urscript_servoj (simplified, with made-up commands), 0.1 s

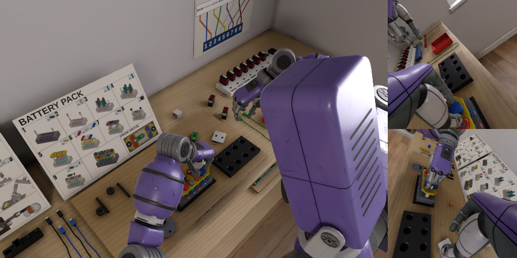R joints 112 75 -74 98 114 -72 -41, 486 -303 183, 0 0 -100, 47 88 0, 14, tips 15 26 125, 15 68 126, 6 43 74, -10 40 66. L joints 86 13 -52 96 73 -84 -23, 466 -86 104, 1 -1 -100, -1 100 -1, 11, tips 15 -28 124, 15 -65 126, 6 -45 63, -10 -43 56. Torso joints 412. Base. Camera 108 333 889, 47 -49 -73, -70 -71 3
right: servoj([1.9592, 1.3037, -1.2876, 1.7080, 1.9863, -1.2611, -0.7098])
right: rq_move(217)
right: set_thumb([0.015, 0.026, 0.125])
right: set_index([0.015, 0.068, 0.126])
right: set_middle([0.006, 0.043, 0.074])
right: set_ring([-0.010, 0.040, 0.066])
left: servoj([1.4926, 0.2334, -0.9103, 1.6759, 1.2710, -1.4637, -0.4059])
left: rq_move(225)
left: set_thumb([0.015, -0.028, 0.124])
left: set_index([0.015, -0.065, 0.126])
left: set_middle([0.006, -0.045, 0.063])
left: set_ring([-0.010, -0.043, 0.056])
set_torso([0.412])
set_base([0.000, 0.000, 0.0000])

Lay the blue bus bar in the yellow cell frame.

right: rq_move(216)
right: set_thumb([0.015, 0.027, 0.125])
right: set_middle([0.006, 0.044, 0.074])
right: set_ring([-0.010, 0.040, 0.065])
left: rq_move(216)
left: set_thumb([0.015, -0.026, 0.124])
left: set_index([0.015, -0.066, 0.126])
left: set_ring([-0.010, -0.042, 0.056])
